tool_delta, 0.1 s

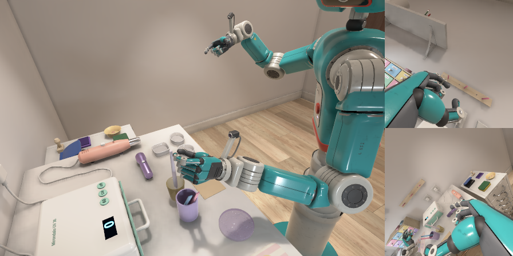R 69 150 728, -20 0 -98, -90 40 18, 46, tips 10 -7 79, 10 69 80, 4 29 49, -7 26 44, -14 26 40. L -47 242 310, -92 -26 30, 16 45 88, 13, tips 11 -15 72, 11 -46 72, 4 -29 49, -7 -26 43, -15 -25 39. Camera 459, -3 52 85, 100 6 0

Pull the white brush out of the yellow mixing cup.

R500500500500500500501t500500500i500500500m500500500r500500500l500500500 L485498501485500498499t500500500i500499500m500500500r500500500l500500500
